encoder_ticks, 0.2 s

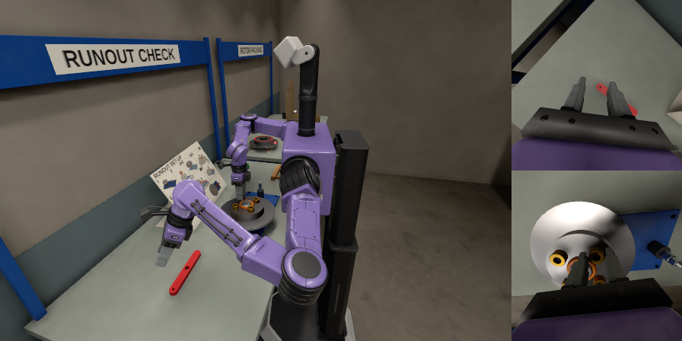R joints 95 29 85 127 60 103 70, 321 -26 970, -1 -1 -100, -7 -100 1, 33. L joints 149 104 42 131 30 105 19, 448 423 1036, 46 19 -87, 37 -93 0, 40. Torso joints 771. Base. Camera 77 903 1551, 16 -89 -43, -99 -16 -4
3131,2375,3010,3490,2734,3218,2841,33,3740,3230,2524,3538,2392,3246,2259,40,771,0,0,2048

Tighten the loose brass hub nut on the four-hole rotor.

3176,2373,2977,3494,2775,3169,2494,33,3740,3230,2524,3538,2392,3246,2258,40,770,0,0,2048
